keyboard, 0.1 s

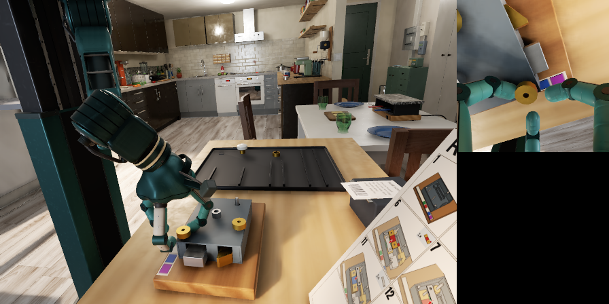R -118 294 397, 0 100 1, -90 0 -44, 38, tips 0 -30 137, 22 13 135, -24 14 136. Base. Camera 1154, -2 33 95, 100 7 0

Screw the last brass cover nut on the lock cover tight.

> d2 s5 index 0 0 1
